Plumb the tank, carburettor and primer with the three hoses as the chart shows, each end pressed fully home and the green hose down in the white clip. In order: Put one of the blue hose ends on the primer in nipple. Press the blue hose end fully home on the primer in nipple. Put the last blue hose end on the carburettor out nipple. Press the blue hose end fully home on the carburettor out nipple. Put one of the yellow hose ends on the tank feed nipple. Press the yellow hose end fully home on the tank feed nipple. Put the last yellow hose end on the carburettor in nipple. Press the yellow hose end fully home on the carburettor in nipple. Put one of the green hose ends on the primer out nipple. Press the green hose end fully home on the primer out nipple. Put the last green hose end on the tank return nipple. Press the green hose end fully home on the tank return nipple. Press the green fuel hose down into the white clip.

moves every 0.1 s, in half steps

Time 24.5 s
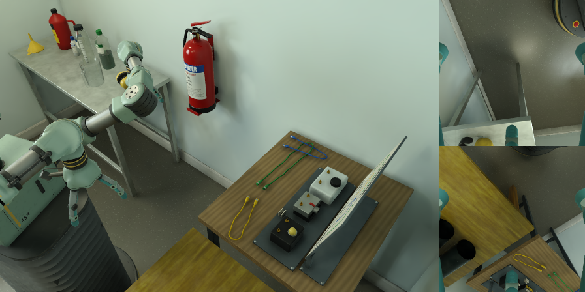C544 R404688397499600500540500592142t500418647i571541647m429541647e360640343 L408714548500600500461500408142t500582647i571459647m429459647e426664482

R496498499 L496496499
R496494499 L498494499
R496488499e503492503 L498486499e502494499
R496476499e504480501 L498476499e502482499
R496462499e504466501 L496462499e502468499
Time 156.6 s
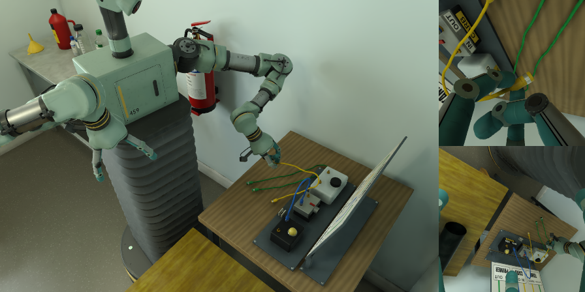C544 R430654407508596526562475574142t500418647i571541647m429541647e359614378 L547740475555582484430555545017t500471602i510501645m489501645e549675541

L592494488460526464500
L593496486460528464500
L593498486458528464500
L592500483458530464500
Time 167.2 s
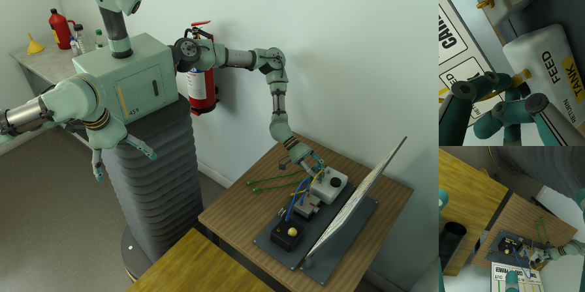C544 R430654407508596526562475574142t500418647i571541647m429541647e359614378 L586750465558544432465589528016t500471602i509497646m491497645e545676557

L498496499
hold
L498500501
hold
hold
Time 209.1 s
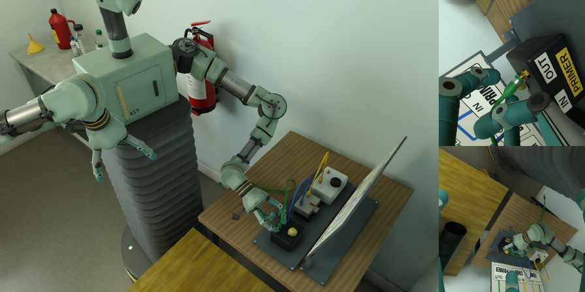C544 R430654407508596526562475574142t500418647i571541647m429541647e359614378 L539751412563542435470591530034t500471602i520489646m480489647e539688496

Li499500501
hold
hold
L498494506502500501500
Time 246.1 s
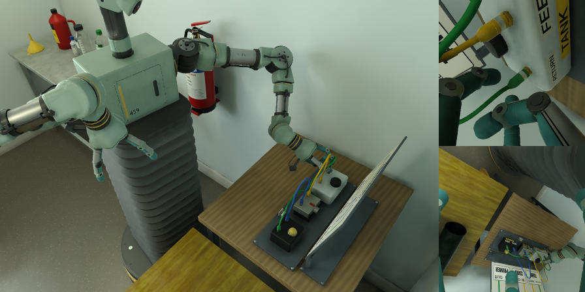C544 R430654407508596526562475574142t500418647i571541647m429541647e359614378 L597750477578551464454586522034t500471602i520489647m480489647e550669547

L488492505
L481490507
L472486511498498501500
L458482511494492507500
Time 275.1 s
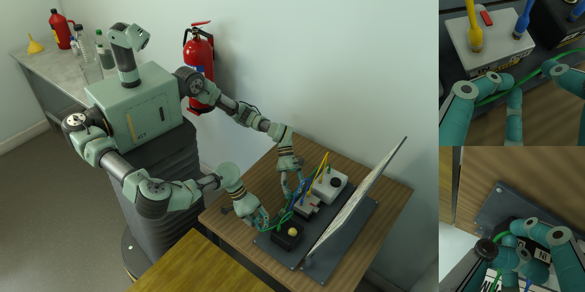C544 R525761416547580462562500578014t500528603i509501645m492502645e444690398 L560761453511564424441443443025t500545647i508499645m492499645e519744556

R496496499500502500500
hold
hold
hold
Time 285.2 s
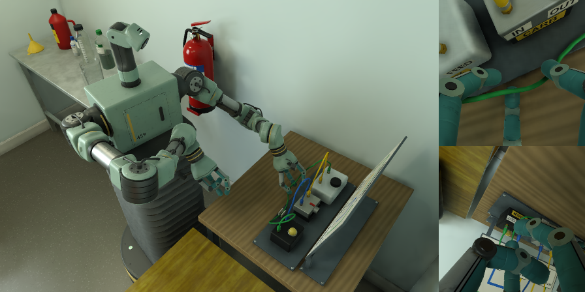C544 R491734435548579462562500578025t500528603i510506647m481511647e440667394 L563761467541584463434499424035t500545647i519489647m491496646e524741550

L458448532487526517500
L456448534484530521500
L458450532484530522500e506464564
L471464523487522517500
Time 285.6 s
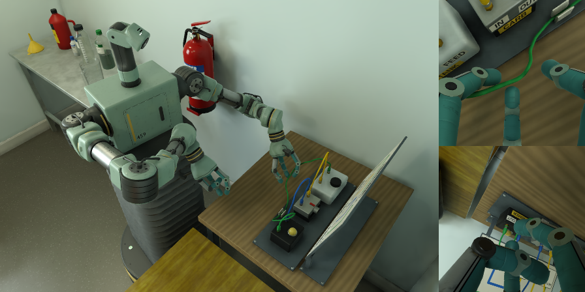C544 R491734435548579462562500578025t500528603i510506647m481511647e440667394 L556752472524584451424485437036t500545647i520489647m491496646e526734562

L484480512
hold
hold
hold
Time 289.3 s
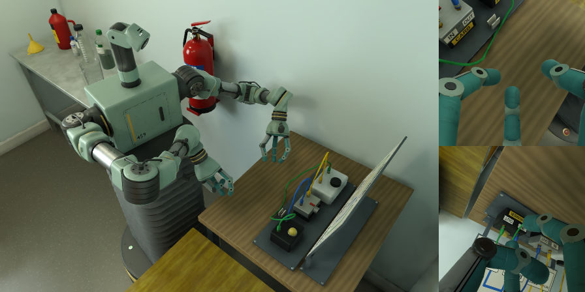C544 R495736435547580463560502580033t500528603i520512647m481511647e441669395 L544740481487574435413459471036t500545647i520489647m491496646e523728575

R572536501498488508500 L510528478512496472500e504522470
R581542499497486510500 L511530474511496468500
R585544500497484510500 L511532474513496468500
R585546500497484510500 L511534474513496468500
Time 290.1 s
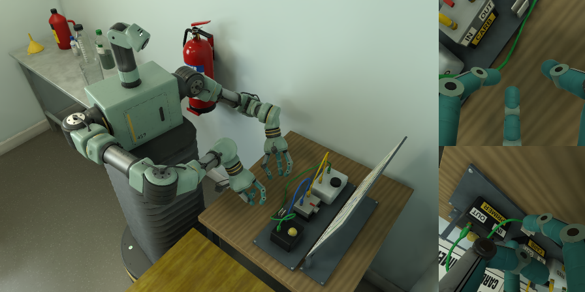C544 R523752435543585469545510589033t500528603i520512647m481511647e451683405 L550752472519582446407497463036t500545647i520489647m491496646e522737563

R558530499497490505500 L507522481509498475500
R541522501497492503500 L504516486507498483500
R527514501 L501510490503498488500
hold
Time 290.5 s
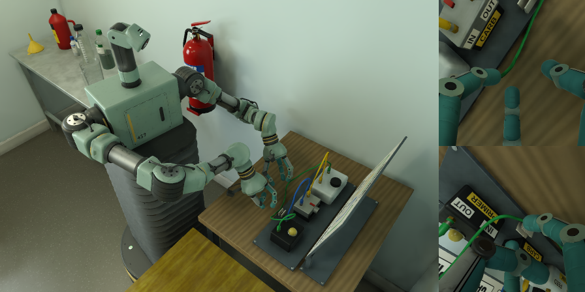C544 R532757435542585469540513591033t500528603i520512647m481511647e454688411 L552756469529582450408510463036t500545647i520489647m491496646e520742559

hold
hold
hold
Lm489493500
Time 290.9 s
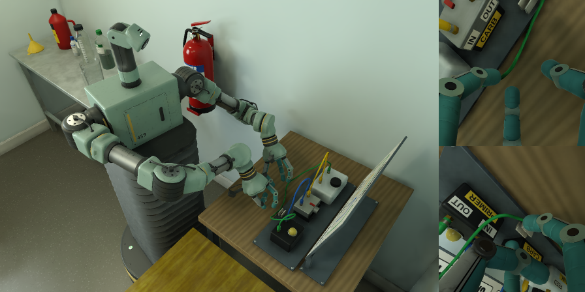C544 R533757435542585470540513591033t500528603i520512647m481511647e454688411 L552756469530581450408511462036t500545647i520489647m491495646e520742558

hold
hold
hold
hold
hold
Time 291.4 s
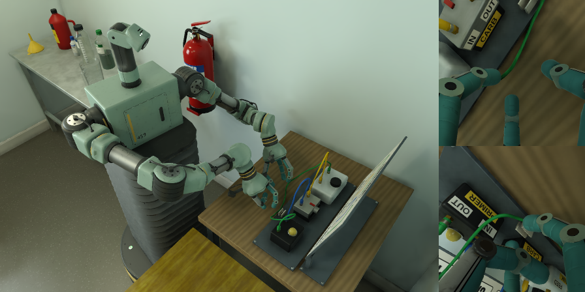C544 R533757435542585470540513591033t500528603i520512647m481511647e454688411 L552756469530581450408511462044t500545647i520489647m481489646e520742558

hold
hold
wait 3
R501500498 L499500498
R503506495 L502506494
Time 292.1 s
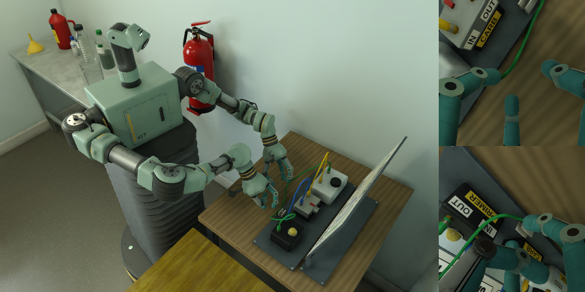C544 R533757435542585470540513591033t500528603i520512647m481511647e454688411 L552757469530581450408511462044t500545647i520489647m480489647e520742558

R508514492 L503516488
R513522489500498500500 L505522483502500499500
R514524485 L505526481
R514524487 L505524481
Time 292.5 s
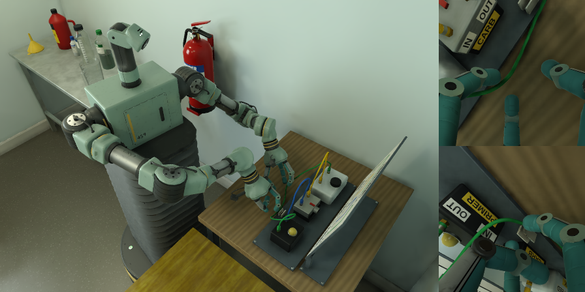C544 R535761433542585470539513591033t500528603i520512647m481511647e455691412 L553760466530582451408511462044t500545647i520489647m481489647e519745555

R509520488 L504520485500502500500
R508516494500500500500 L503514490
R503510497 L502508494
R501504498 L499504496
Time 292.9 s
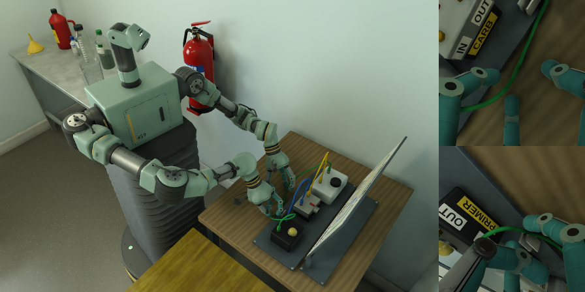C544 R537764432542586470539513591033t500528603i520512647m481511647e455694414 L554764464530582450408511463044t500545647i520489647m480489647e517746553

R499500498 L499502498
hold
hold
hold
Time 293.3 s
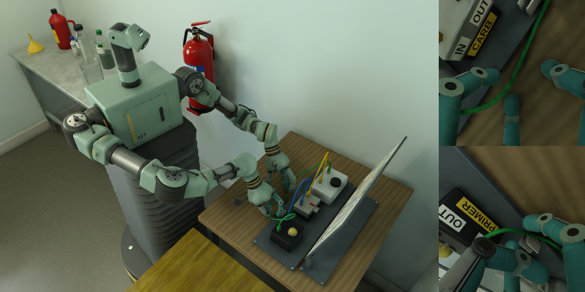C544 R537765432542586470539513591033t500528603i520512647m481511647e455695414 L554764464530582450408511463044t500545647i520489647m480489647e517747553

Li492505500m508505500
Li481511495m519511495
hold
hold
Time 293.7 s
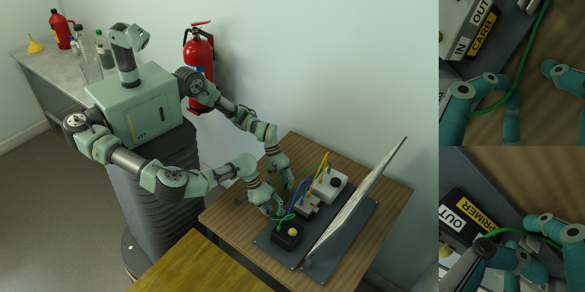C544 R537765432542586470539513591033t500528603i520512647m481511647e455695414 L554764464530582450408511463023t500545647i506497644m494497644e517747553

hold
hold
hold
hold
hold
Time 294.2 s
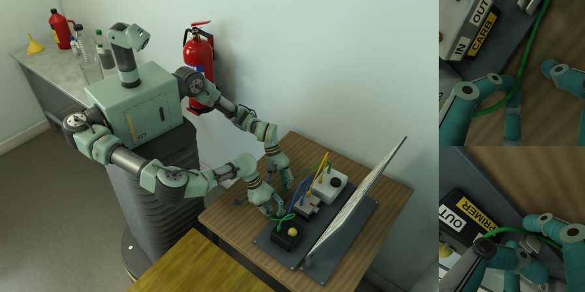C544 R537765432542586470539513591033t500528603i520512647m481511647e455695414 L554764464530582450408511463022t500545647i506499644m494499644e517747553

Ri482490496m519489494
Ri481489495
hold
hold
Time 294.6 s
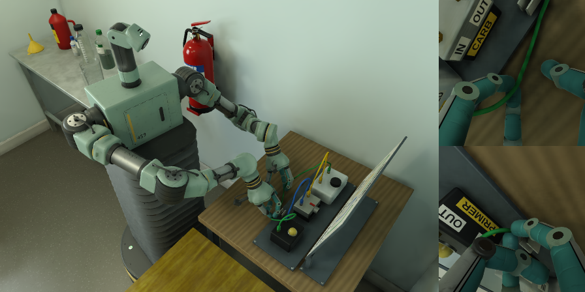C544 R537765432542586470539513591013t500528603i508503645m493502644e455694414 L554764464530582450408511463022t500545647i506499644m495499644e517747553

hold
hold
hold
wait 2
Li510492503m489491503
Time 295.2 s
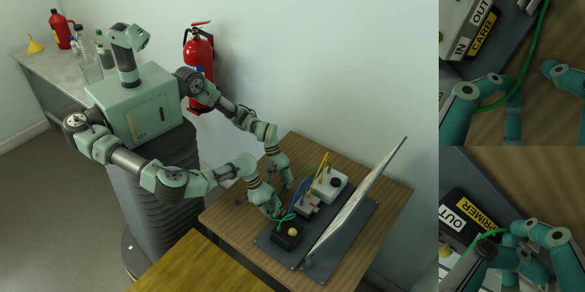C544 R537765432542586470539513591013t500528603i508502645m493501644e455694414 L554764464530582450408511463023t500545647i507499644m494499644e517747553

hold
Li509493502
hold
hold
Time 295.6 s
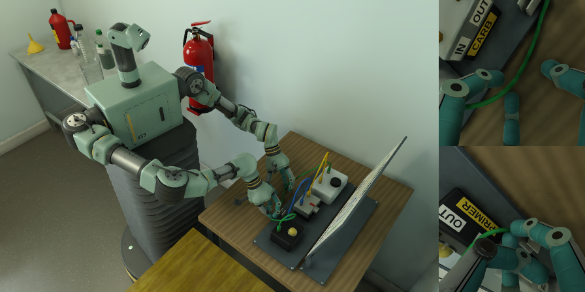C544 R537765432542586470539513591013t500528603i508502645m493501644e455694414 L554764464530582450408511463039t500545647i516491647m484490647e517747553

hold
hold
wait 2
Ri509507502m491508503
hold
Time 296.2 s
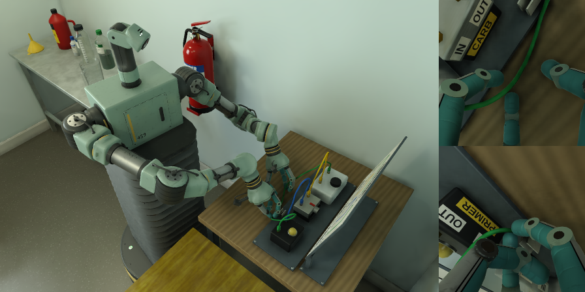C544 R537765432542586470539513591018t500528603i511505646m490505645e455694414 L554764464530582450408511463040t500545647i516491647m483490647e517747553

hold
hold
hold
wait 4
L496494501
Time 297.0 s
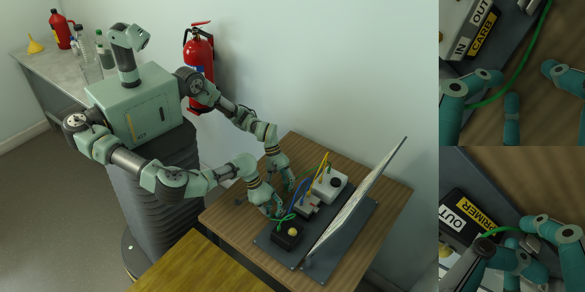C544 R537765432542586470539513591028t500528603i517509647m484509647e455694414 L554764464530582450408511463040t500545647i516491647m483490647e517747553

R498498499 L494494498
R499500498 L492492498
L492490498
R499500498 L492490498
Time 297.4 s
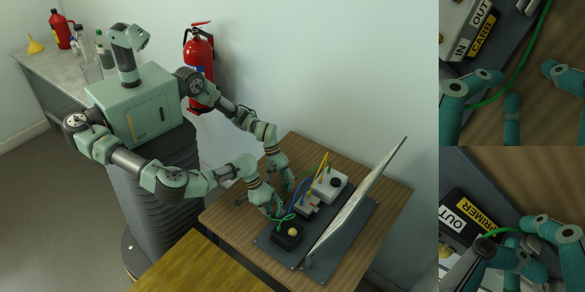C544 R538765431542586470539513591028t500528603i517509647m484509647e455695414 L554764463530582450408511463040t500545647i516491647m483490647e517747553

R498500499 L492490498
hold
hold
hold
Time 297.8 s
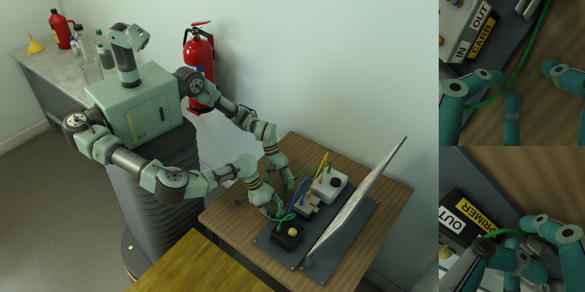C544 R538766431542586470539513591028t500528603i517509647m484509647e455695414 L553763463530582450408511463040t500545647i516491647m483490647e518746552

hold
Li492505500m508505500
Li484509495m516509495
hold
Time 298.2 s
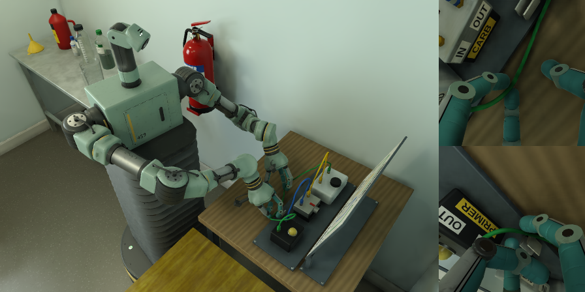C544 R538766431542586470539513591028t500528603i517509647m484509647e455695414 L553763463530582450408511463027t500545647i508496646m492496646e518746552

hold
Lm508503496
hold
hold
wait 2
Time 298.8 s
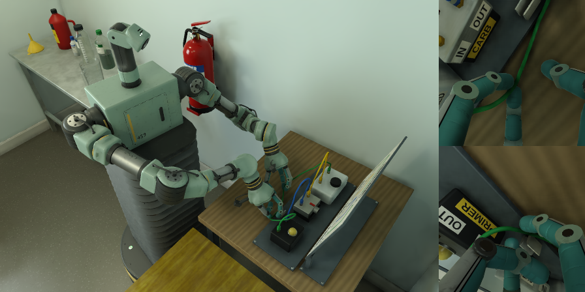C544 R538766431542586470539513591028t500528603i517509647m484509647e455695414 L553763463530582450408511463025t500545647i508498645m492498645e518746552

Ri484492494m515491494
hold
Ri487493495
hold
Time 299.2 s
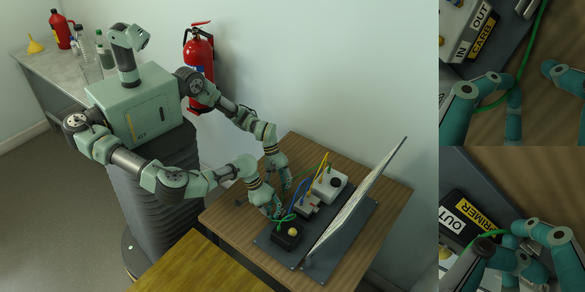C544 R538766431542586470539513591015t500528603i509502645m492502645e455695414 L553763463530582450408511463025t500545647i508499645m492498645e518746552

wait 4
Rm508499497
hold
hold
R494494498 L498494499498498501500
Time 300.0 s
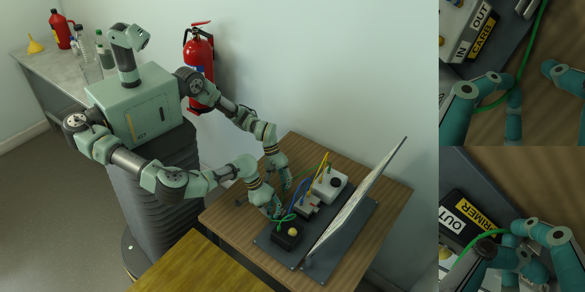C544 R538766431542586470539513591015t500528603i509502645m492502645e455695414 L553763463530582450408511463025t500545647i508499645m492498645e518746552

R492490500501502498500 L498492499494496507500
R487482501501506496500 L500488500490490514500e497504497
R485476502502510494500 L502484499484486521500
R482470499503514490500 L505480495478480527500
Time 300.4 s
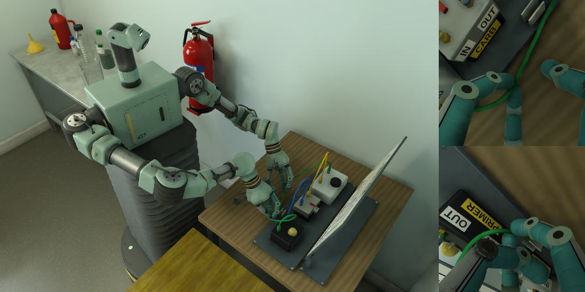C544 R536763431543585469543511590014t500528603i509502645m492502645e454694412 L553761463526581447410501457025t500545647i508499645m492498645e517747553

R478468496503516488500 L506478491472476534500
R478472490504518486500 L508478486468472541500
R479476486503520488500 L512480480465470544500e486516484
R484484483503520488500 L513488475466470543500
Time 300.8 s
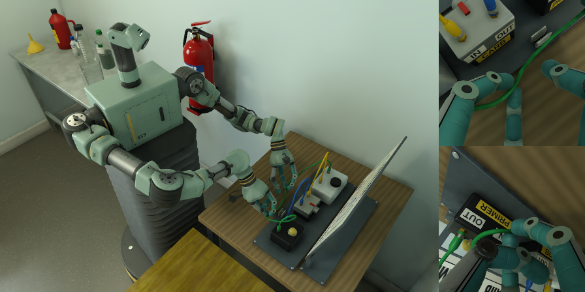C544 R533759429545582466553506585015t500528603i509502645m492502645e452692409 L555758460517574435421471446025t500545647i508499645m492498645e516748552

R489492480503518488500e492500490 L516494473469474539500
R493500479503516490500 L515502475473478532500
R499506481502512492500 L515506477479482525500
R502510486502508494500 L513512481485486517500
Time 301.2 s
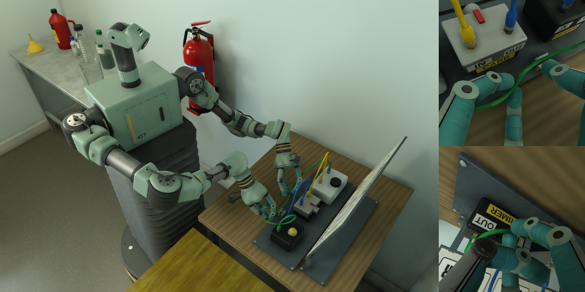C544 R533759426547580463561501580015t500528603i509502645m492502645e451692407 L558759455512566426436448443025t500545647i508499645m491499645e512752548

R503510488501506496500 L512510487491490512500
R502508492 L506508491494494507500
R500504494501502498500 L503504495495496505500m508501496
L501500498498498501500
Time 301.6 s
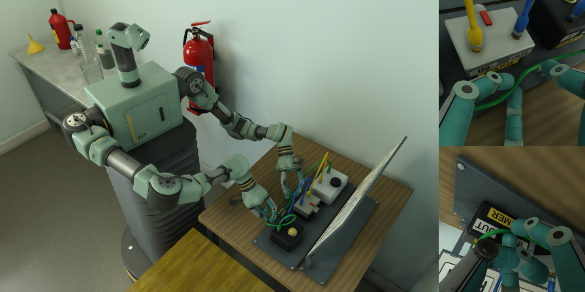C544 R534761424547580462562500578015t500528603i509502645m492502645e451694407 L560761453512564424441443443025t500545647i508499645m491499645e511753546

hold
hold
R497498497500502500500 L498498501
R495498497
R493498496 L498500501
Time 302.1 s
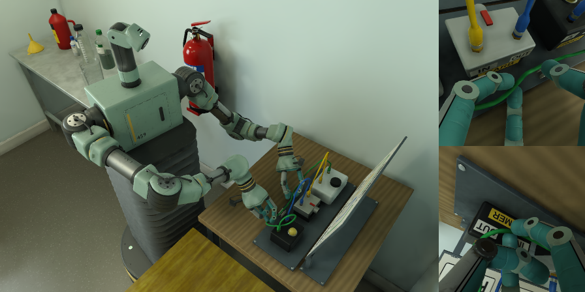C544 R533761424547580462563500578015t500528603i509502645m492502645e450694407 L560761453512564424441443443025t500545647i508499645m491499645e510754545

R493498496 L498500501
hold
R495498497
hold
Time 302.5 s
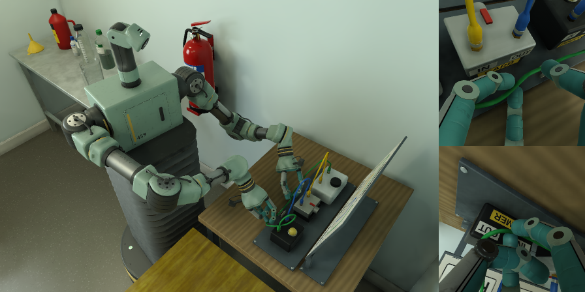C544 R533761424547580462563500578015t500528603i509503645m492503645e450695407 L560761453512564424441443443025t500545647i508500645m491500645e510754545

hold
hold
R496502499 L495502503504496499500
R496508501 L495506505509490496500
R494514500 L493510504514486493500
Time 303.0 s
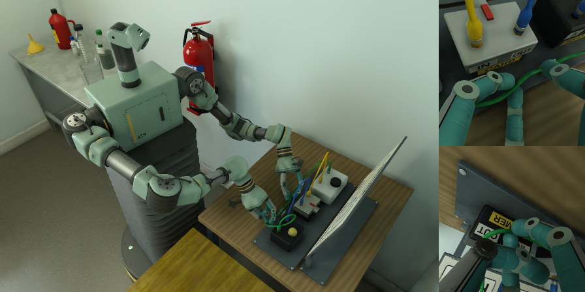C544 R533762424547580462563500578015t500528603i509503645m492503645e450695407 L559762453515566426442445439025t500545647i508500645m491500645e510754545

R494516500 L493512502519486491500
R496516499 L494512500526490488500e507502475
R496514499 L496510499529492485500
R498510499 L497506497531496484500
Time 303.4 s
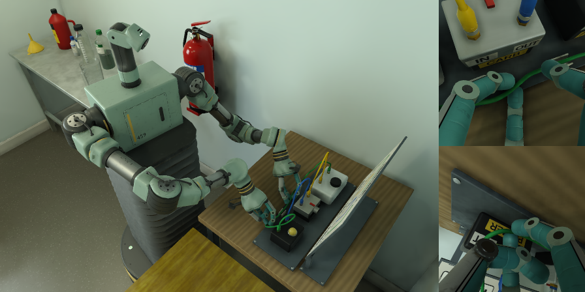C544 R533765424547580462563500578015t500528603i509503645m492503645e450697407 L559765454524575438443459429025t500545647i508500645m491500645e510755542

L497502497529496483500
L498496499522498487500
hold
L498496501
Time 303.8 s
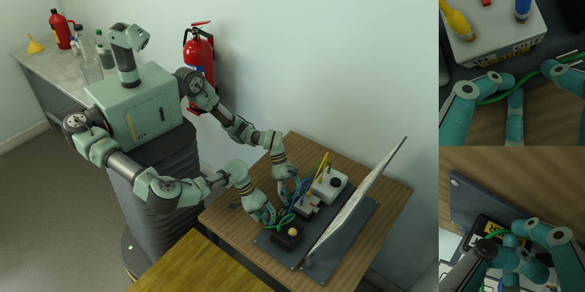C544 R533766424547580462563500578015t500528603i509503645m492503645e450698407 L559766453529580447442472424025t500545647i508500645m491500645e513753539

hold
hold
L498496499506500493500
L496496499516502488500
R496496501 L495496497526502480500e504502462
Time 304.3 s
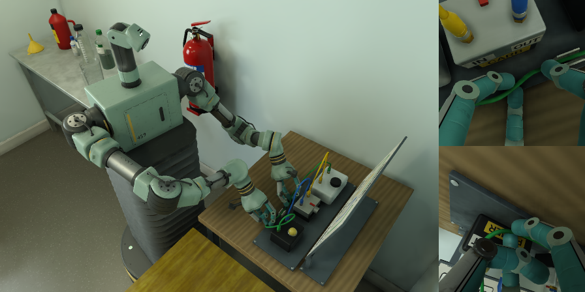C544 R533766424547580462563500578015t500528603i509503645m492503645e450698408 L559766453533581452440478423025t500545647i508500645m491500645e513753538

R494496500498500499500 L495498497534502474500e488512437
L493498496532502473500e472522426
L495496497527500478500e466522433
L496496499518500488500
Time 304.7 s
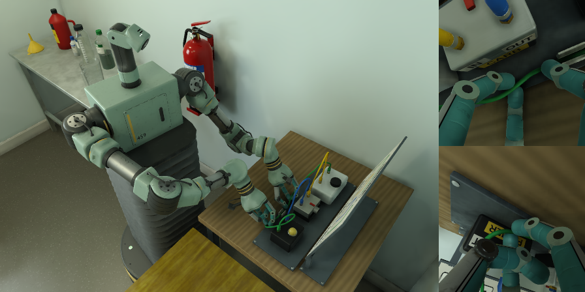C544 R532766424547580462563500578015t500528603i509503646m492503645e450698407 L559766453544583466438500422025t500545647i508500645m492500644e510756527

hold
hold
L499498504501500498500
L498498501
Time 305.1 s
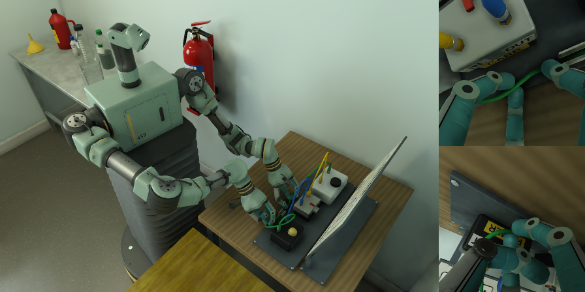C544 R533766424547580462563501578015t500528603i509503646m492503645e450698408 L559766453545583468438503422025t500545647i508500645m492500644e508757525

L498498501
hold
Ri501502501m491506501
Rm488508501
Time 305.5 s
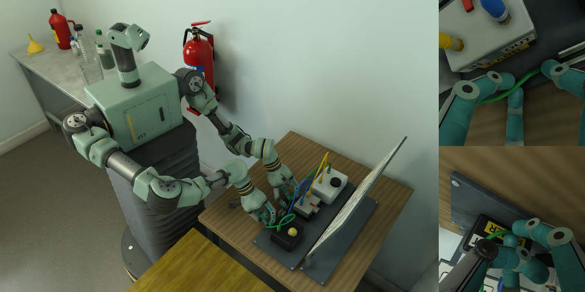C544 R532766424547580462563501578018t500528603i509505646m488506646e450698408 L559766453545583468438503422025t500545647i508500645m492500644e508757525

hold
hold
hold
hold
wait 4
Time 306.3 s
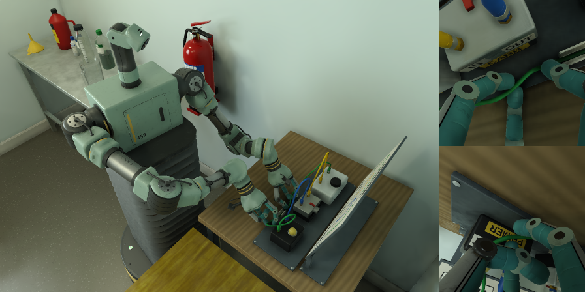C544 R532766424547579461563501578025t500528603i510505646m480511646e450698407 L559766453545583468438503422025t500545647i508499645m492500644e508757525

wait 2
R495496503
R492496506
R487496509
R482494514e501492498
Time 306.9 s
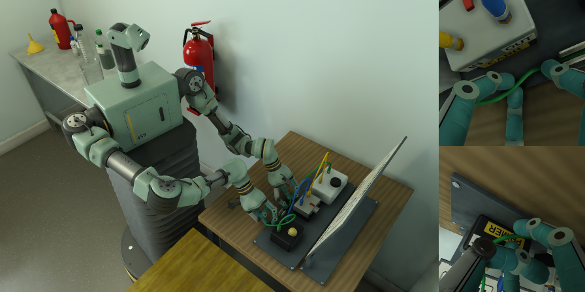C544 R532766425547580462563501578025t500528603i510505646m480511646e450698407 L559766453545583468438503422025t500545647i508499645m492500644e508757525

R479488517e501484496
R476480520e500478494
R471470523500498500500e500472492
R464460525498496501500
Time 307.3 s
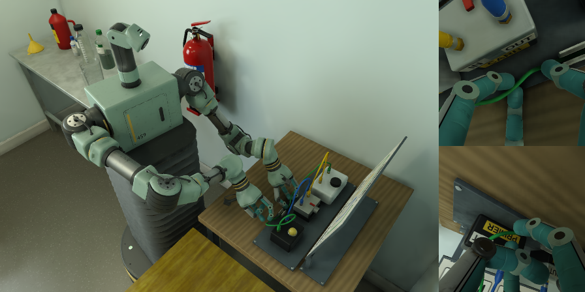C544 R528763428547579462563500578025t500528603i510505646m480511646e450694406 L559766453545583468438503422025t500545647i508499645m492500644e508757525

R456448525497494503500
R447438527495490505500
R435432524492488506500
R426432521490484508500
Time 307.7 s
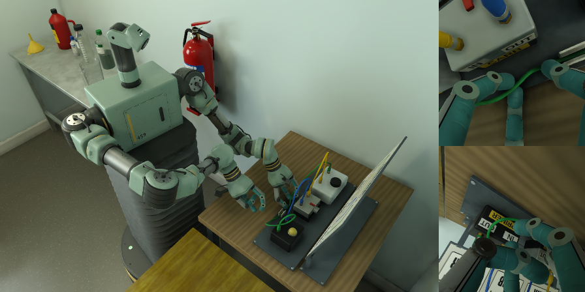C544 R520754432548579462558504581025t500528603i510505646m480511646e449685403 L559766453545583468438503422025t500545647i508499645m492500644e508757525

R415434514489482509500
R407434508489482509500
R403436505489482509500
R408440502489482509500
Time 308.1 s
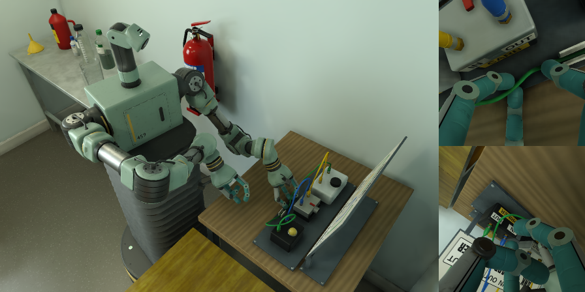C544 R505743434548579462549512586025t500528603i510505646m480511646e445672399 L559766453545583468438503422025t500545647i508499645m492500644e508757525

R427452503492486508500
R448466502494490507500e484456491
R471480500
R485490500
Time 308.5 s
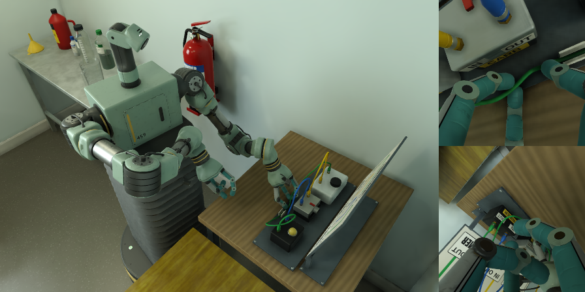C544 R495736434547579462542518589025t500528603i510505646m480511646e442663397 L559766453545583468438503422025t500545647i508499645m492500644e508757525

hold
hold
hold
Li508491502m500495502
Li512489502
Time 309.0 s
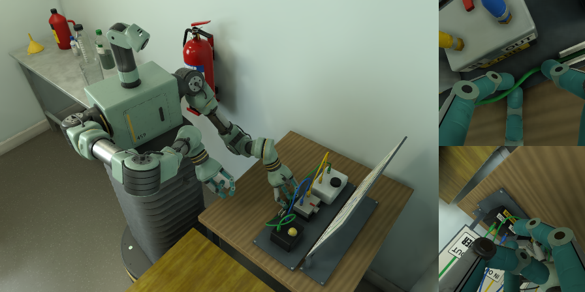C544 R494736434547580462542518589025t500528603i510505646m480511646e442663397 L559766453545583468438503422026t500545647i509498645m492498645e508757525

hold
hold
hold
hold
hold
